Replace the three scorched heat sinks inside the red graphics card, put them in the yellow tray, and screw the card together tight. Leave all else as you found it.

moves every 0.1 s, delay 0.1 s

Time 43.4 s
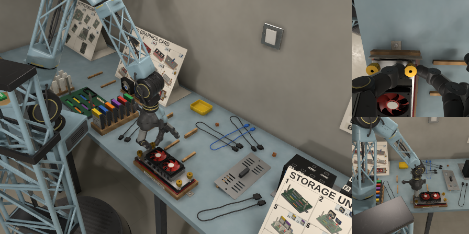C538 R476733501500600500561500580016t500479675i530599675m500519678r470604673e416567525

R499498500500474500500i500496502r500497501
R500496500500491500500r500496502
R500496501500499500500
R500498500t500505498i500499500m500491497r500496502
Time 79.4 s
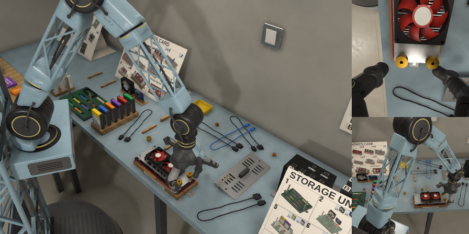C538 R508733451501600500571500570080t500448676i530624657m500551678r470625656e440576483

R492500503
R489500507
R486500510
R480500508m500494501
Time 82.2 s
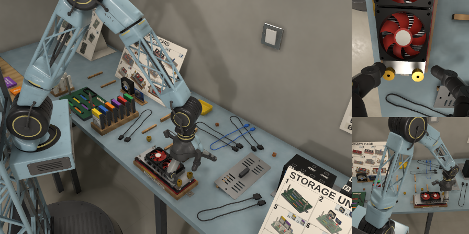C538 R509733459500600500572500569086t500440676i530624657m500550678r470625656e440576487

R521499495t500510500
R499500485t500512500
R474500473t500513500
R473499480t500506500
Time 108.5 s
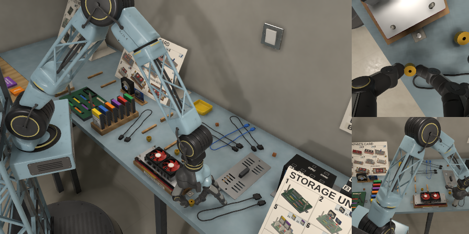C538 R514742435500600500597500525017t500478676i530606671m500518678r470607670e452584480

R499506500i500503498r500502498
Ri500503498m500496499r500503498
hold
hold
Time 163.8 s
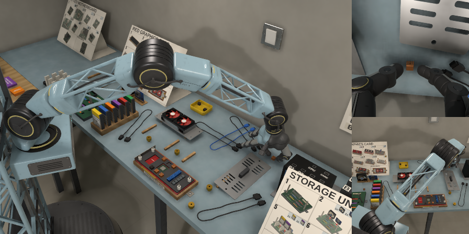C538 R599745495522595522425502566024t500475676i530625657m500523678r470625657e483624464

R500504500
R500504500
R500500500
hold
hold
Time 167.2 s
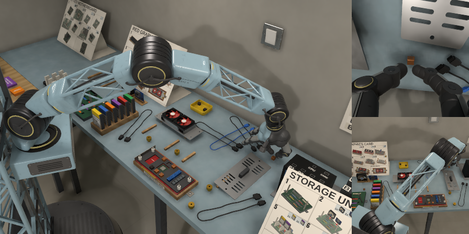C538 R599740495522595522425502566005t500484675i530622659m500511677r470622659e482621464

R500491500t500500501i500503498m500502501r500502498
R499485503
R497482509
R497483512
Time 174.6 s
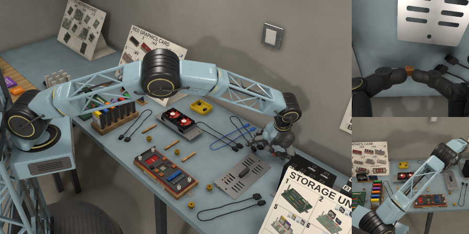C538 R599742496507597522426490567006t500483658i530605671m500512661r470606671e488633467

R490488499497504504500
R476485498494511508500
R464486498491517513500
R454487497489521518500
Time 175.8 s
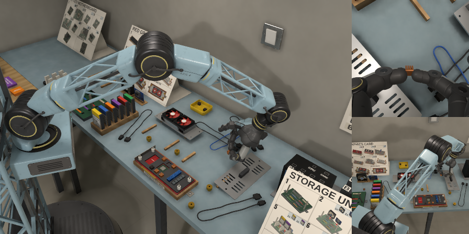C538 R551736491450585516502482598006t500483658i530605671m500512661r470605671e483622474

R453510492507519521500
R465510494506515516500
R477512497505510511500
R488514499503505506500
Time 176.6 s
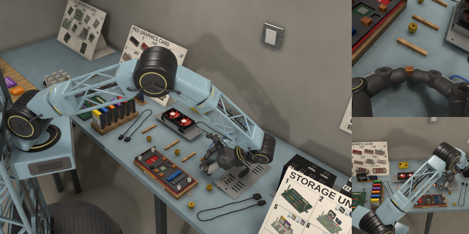C538 R528745489434561543539479590006t500483658i530605671m500512661r470605671e485628461

hold
R500500501
R500502500
R500503500
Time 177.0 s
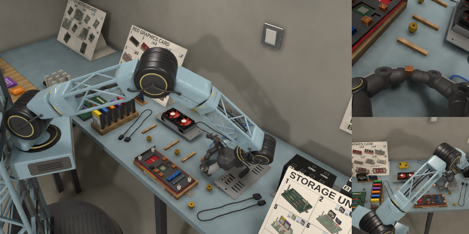C538 R528745489434561543539479590006t500482659i530605671m500512660r470605671e485629461

R500504500
R500505500
R500505500t500504498m500495498
R500505500
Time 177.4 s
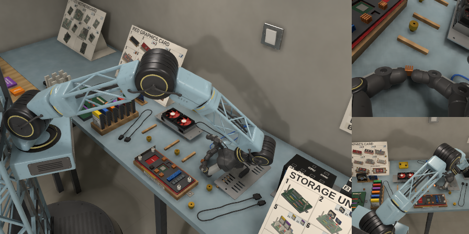C538 R528747489434561543539479589006t500482659i530605671m500512660r470606671e485630461

R500499501
hold
hold
hold
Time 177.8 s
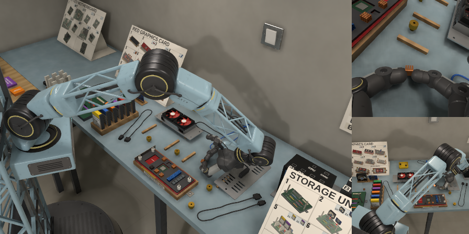C538 R528747489434561544539479589006t500482659i530605671m500512660r470605671e485629461

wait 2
R499499500t500503498i500502499m500496498r500502499
Rt500499499i500509495m500501499r500509494
R500499500t500496499i500513491m500507499r500514490
Rt500494500i500514490m500509500r500514489
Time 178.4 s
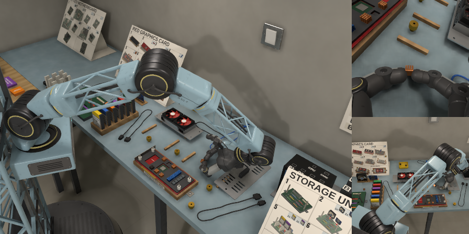C538 R528747489434561543539479589007t500482658i530608669m500512660r470608669e485629461

Rt500495500i500512491r500511491
R500499500
R500495500
R499490500499500499500
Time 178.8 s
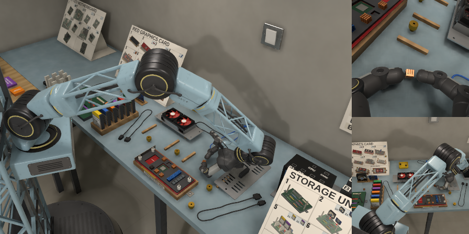C538 R528747489434561543539479590020t500477658i530624657m500521660r470623658e485629461

R499489500496502494500
R499491500493503488500
R498493500490504482500e472453500
R498496500487504478500e464447494
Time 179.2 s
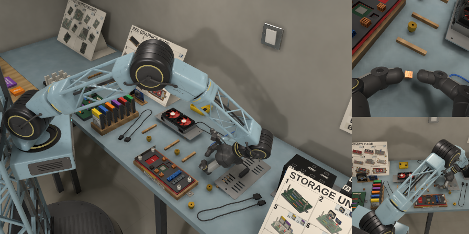C538 R528743489443571541540481590021t500477658i530625657m500521660r470624657e478615462

R498496500486505475500e460446498
R498497501485505474500e458447511
R497497502485504474500
R497498502485504473500
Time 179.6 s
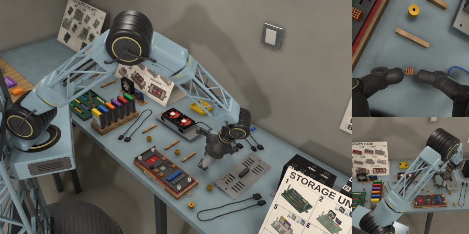C538 R528743489470591529541485590021t500477658i530625657m500521660r470624657e466599463

R497498501485503473500
R497498501485503474500
R498499501487502478500
R498499501490501484500
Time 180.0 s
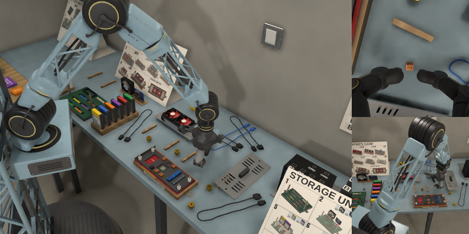C538 R528742489511599506541490591021t500477658i530625657m500521660r470624657e448581480

R499499501494501491500
hold
R501501499499500499500
R501501499
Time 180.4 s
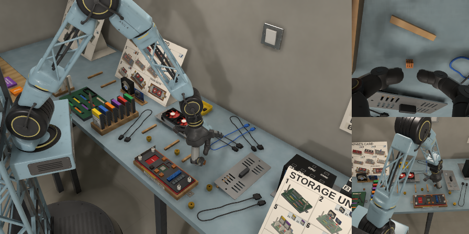C538 R528742489522597499541491591021t500477658i530625657m500521660r470624657e445580486

R500500500
R500500500
R500505501
R500510502499501499500
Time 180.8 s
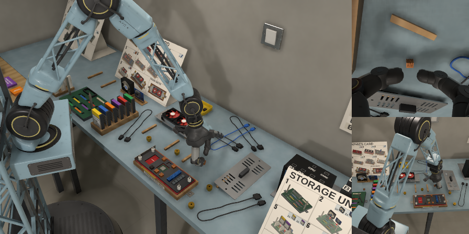C538 R528743489523597499541491591021t500477658i530625657m500521660r470624657e446580487

R500512502
R500511502500501499500t500503500m500498500
R500507499t500506500m500495500
Rt500506500m500495500
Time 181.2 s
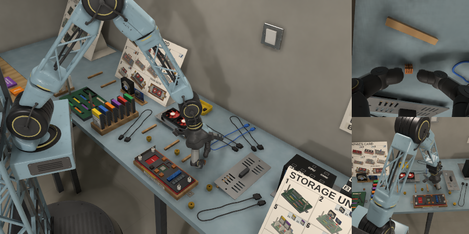C538 R528747490524597498542492591020t500477658i530625657m500521660r470624657e448582489

Rm500495500
Rt500503500m500495500
R500500500t500503500m500495500
Rt500503500m500495500
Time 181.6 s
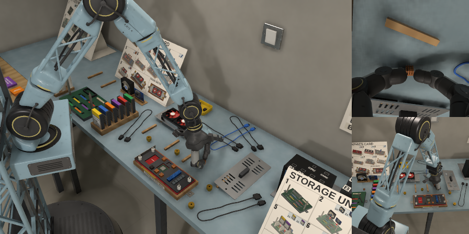C538 R528747490524597498542491590007t500483658i530625657m500514660r470624657e449582489

Rt500500499m500498499
Rt500501498i500497503m500496497r500495504
Ri500494505r500493506
Rt500503499i500492506m500495498r500492506
R500497500i500493505r500492506
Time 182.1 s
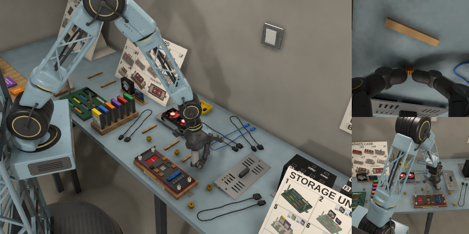C538 R528747490524597498542491590007t500483658i530620661m500513660r470619662e449582489

R500493500i500493505m500497499r500492506
R500490500i500493505
R500490500500500501500
R500492499503499505500i500497502m500496498
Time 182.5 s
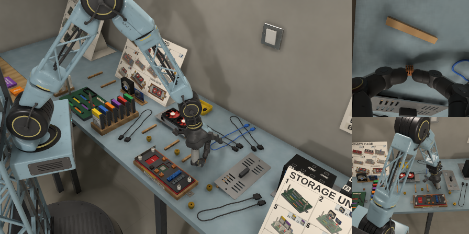C538 R528745490524597498542491590006t500483658i530613666m500513661r470611667e447581488

R501495498506499511500
R502498497510498518500e517512467
R503500499514497523500
R504501499516496525500e534530464
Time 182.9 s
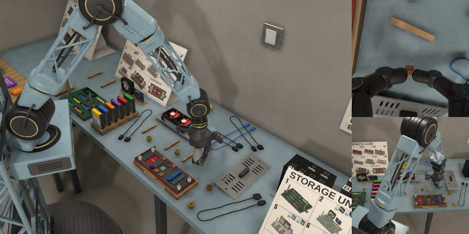C538 R528743489505600508542490590006t500483658i530610668m500513661r470610668e452585476

R504502497516496526500
R503502499517496527500t500503498r500499500
R502502499516496526500i500498501m500495497r500498501
R502503497516496525500i500497502r500497502e540553485
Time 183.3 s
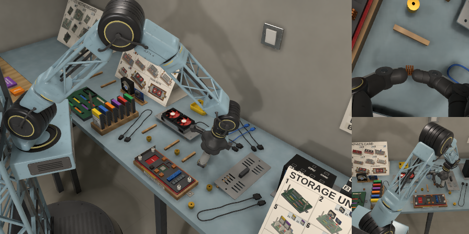C538 R528743489468590530541485590006t500483658i530610668m500513661r470609669e468602463

R502503499515496524500i500497502
R502504500513496523500
R501505499511496519500e529551491
R500508500508497513500e520538496
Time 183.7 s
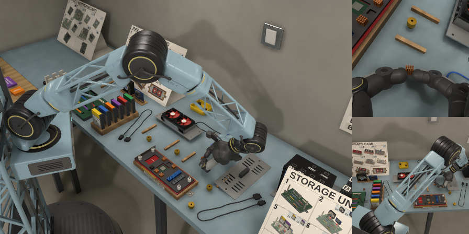C538 R528743489443571541541481589006t500483658i530607670m500513661r470607670e479618460

R500509501504499507500
R499506500m500496498
Rt500502498i500501499r500501499
Ri500502498r500502498
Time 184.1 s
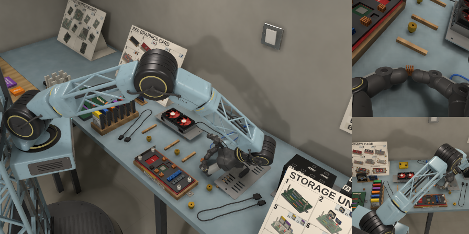C538 R528746489434561545541480589006t500483658i530606670m500513661r470607671e485629459

Ri500503498r500503498
hold
R500502500
R500503500
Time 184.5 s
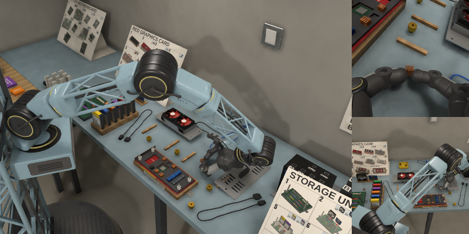C538 R528746489434560545541480589007t500483658i530609668m500513661r470610668e485629459

R500504500
R500504500
R500504500
R500503500
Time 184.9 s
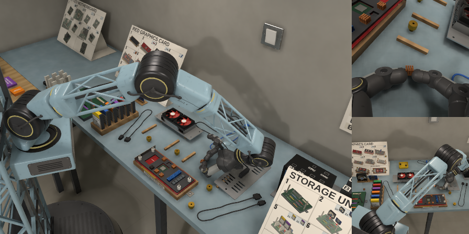C538 R528747489434560545541479589007t500483658i530609668m500513661r470610668e485630459

R500499500
hold
hold
hold
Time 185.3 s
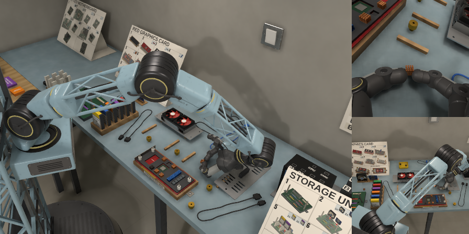C538 R528747489434560545541479589007t500483658i530609668m500513661r470610668e485630459

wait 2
Rt500502499i500502499m500497498r500502499
R500499501t500499500i500507495m500501499r500507495
Rt500495500i500512491m500506499r500512491
Rt500494500i500513490m500508500r500512490
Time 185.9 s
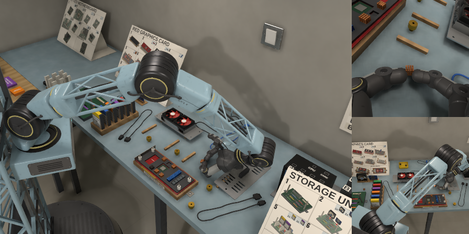C538 R528747489434560545541479589007t500482658i530614665m500513660r470614665e485630459

hold
hold
R499495500
R499491500500500499500
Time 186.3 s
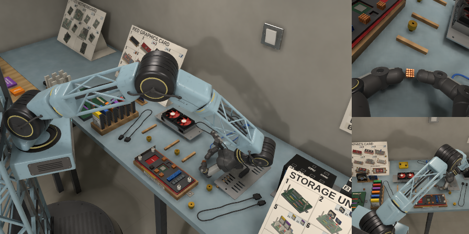C538 R528746489434560545541480589020t500477658i530625657m500521660r470624657e485629459

R500489500498501496500
R500491500495502492500
R499493500490503486500e478461499
R498496501487504481500e469451497
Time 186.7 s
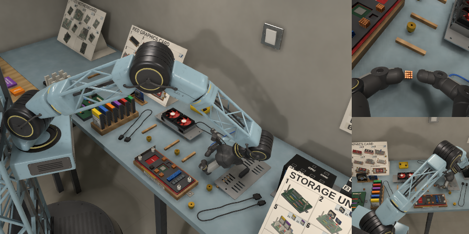C538 R528743489442571541541482589020t500477658i530625657m500521660r470624657e479619459

R498496501485504477500e464446505
R498496502485503476500e462447512
R497496502484503475500e461450519
R497497501484503475500e461454528
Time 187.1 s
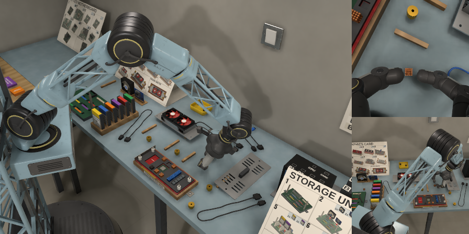C538 R528743489472592526541488590020t500477658i530625657m500521660r470624657e465598463

R497498503484503475500
R498498503487502480500
R499498501491501486500
R500499500495500492500
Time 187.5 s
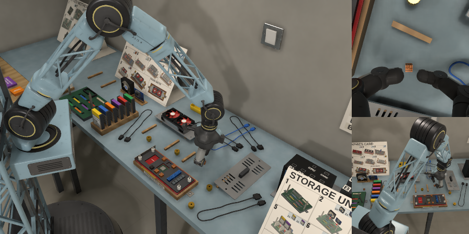C538 R528742490500600508542492591020t500477658i530625657m500521660r470624657e453585475

hold
hold
hold
R500507500
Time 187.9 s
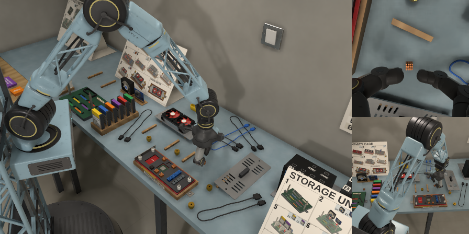C538 R528742490503600507541493591020t500477658i530625657m500521660r470624657e451584477

R500512500
R500514500500499500500
R499511501
R500507500
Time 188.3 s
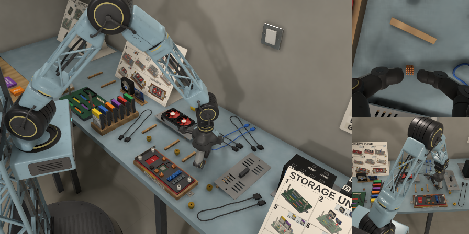C538 R528747490503600507541493591020t500477658i530625657m500521660r470624657e455587477

hold
hold
Rt500503500m500498500
Rt500506500m500495500
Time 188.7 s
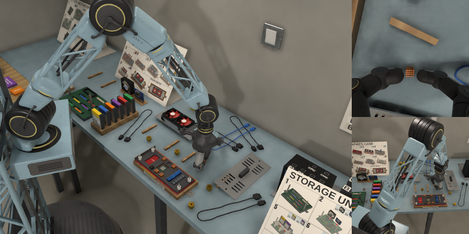C538 R528748490503600507541493591020t500477658i530625657m500520660r470624657e455587476

Rm500495500
Rt500504500m500495500
Rt500503500m500495500
Rt500503500m500495500
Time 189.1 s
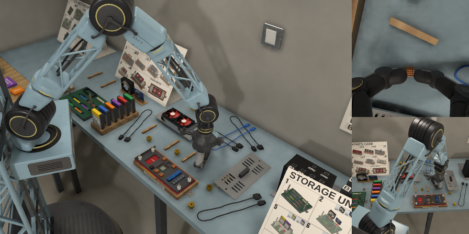C538 R528748490503600507541493591009t500483658i530625657m500515660r470624657e455587476

Rt500499500m500499500
Rt500500499i500498502m500497498r500498502
R499500500t500501498i500494505m500496497r500495504
R499497500t500503499i500492506m500495498r500493505
R499493500i500493506m500496499r500493506
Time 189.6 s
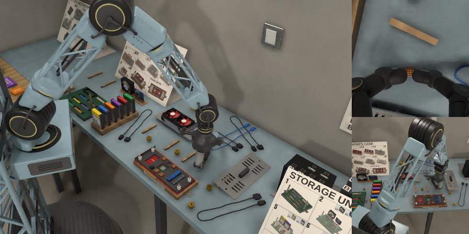C538 R528747490503600507540493591007t500483658i530619662m500513660r470620661e455587477

R497489500500501500500i500492506r500495504
R491488498500503500500i500492506r500495504
R478488495500507500500i500496503r500493505
R465488493500511500500i500497502r500493505
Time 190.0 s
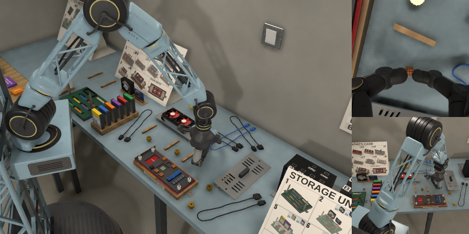C538 R523743489503600506545493589007t500483658i530611668m500513660r470613666e449582477

R455487491500514501500r500493504
R451487491500515501500
R452488491500515501500
R456490491500514500500t500502498i500498501r500499501
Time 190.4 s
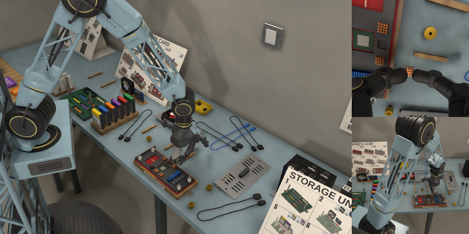C538 R506738485504600506561493579007t500483658i530609669m500513660r470606670e438575477

R466495493500511501500
R477502495500507501500
R489508497i500498501
R496511499499501501500
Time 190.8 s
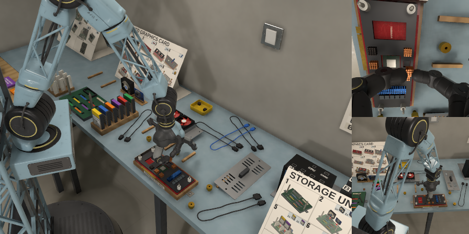C538 R493738483505600505571493570007t500483658i530607670m500513660r470606671e428570478

R500508500
hold
hold
hold
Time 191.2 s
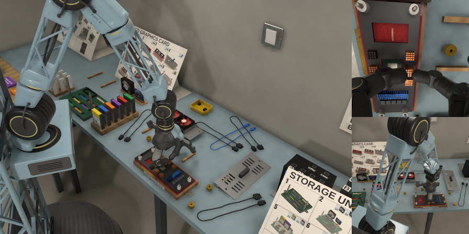C538 R493740483504600505572494569007t500483658i530606671m500513660r470605671e430571479

hold
R500501501
R500502501500499500500
R500503500
R500504500
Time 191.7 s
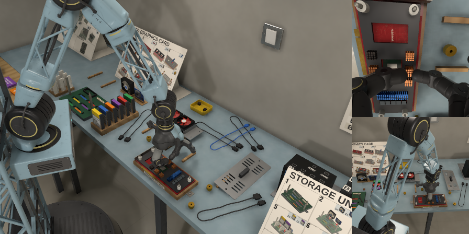C538 R493740483504600504571494570007t500483658i530606671m500513660r470605671e431571479

R500504500
R500503500
R500499500
hold
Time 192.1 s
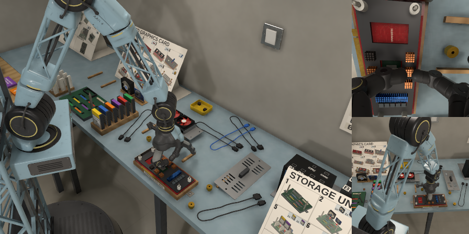C538 R493742483504600505571494570007t500483658i530606671m500513660r470605671e432572478

hold
hold
hold
hold
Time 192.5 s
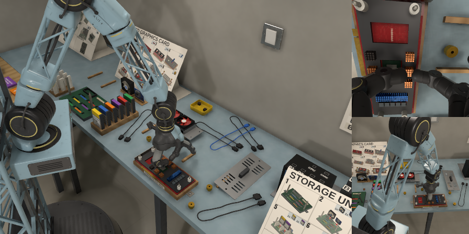C538 R493741483504600504571494570007t500483658i530606671m500513660r470605671e432571478

R500501500
Rt500502499m500497498
Rt500501500m500499500
Rt500499500m500501500
hold
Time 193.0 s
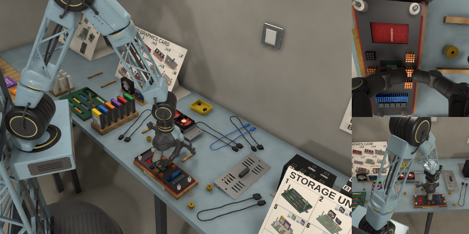C538 R493741483504600504571494570007t500483658i530606671m500513660r470605671e432571478

R499499500t500498500m500502500
R497494499t500496500i500507496m500505500r500507496
R493490497t500494500i500513491m500507500r500513492
R482490493t500496500i500514490r500514490
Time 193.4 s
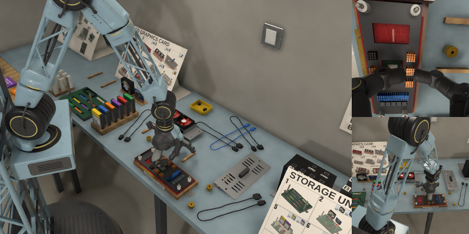C538 R492739482504600504571494570015t500479658i530612667m500517660r470613667e429570478

R472492489501500499500i500511492r500510492
R467493487i500506495
R469495488i500503497r500503497
R479502492r500505496
